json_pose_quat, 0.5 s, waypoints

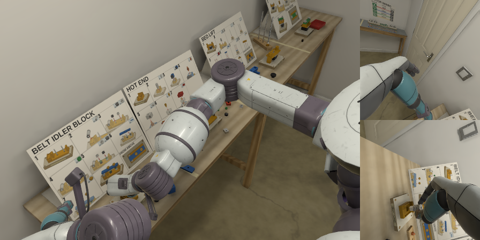R 745 -18 101, 22 -54 -81, 93 36 1, 6, tips 22 41 153, 23 78 155, 9 56 79. L 697 343 424, 66 -44 -61, -42 -89 19, 119, tips 21 13 152, 30 -130 154, 6 -130 154. Base. Camera 294 543 1017, 31 -69 -65, -91 -41 0
{"right": {"position": [0.745, -0.018, 0.101], "rotation": [0.257, 0.541, 0.783, -0.170], "gripper": 0.006, "thumb": [0.022, 0.041, 0.153], "index": [0.023, 0.078, 0.155], "middle": [0.009, 0.056, 0.079]}, "left": {"position": [0.697, 0.343, 0.424], "rotation": [0.178, 0.885, -0.155, 0.401], "gripper": 0.119, "thumb": [0.021, 0.013, 0.152], "index": [0.030, -0.130, 0.154], "middle": [0.006, -0.130, 0.154]}, "base": [0.000, 0.000, 0.000]}

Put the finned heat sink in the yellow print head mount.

{"right": {"position": [0.748, -0.024, 0.084], "rotation": [0.258, 0.542, 0.783, -0.166], "gripper": 0.000, "thumb": [0.022, 0.047, 0.151], "index": [0.025, 0.072, 0.154]}}
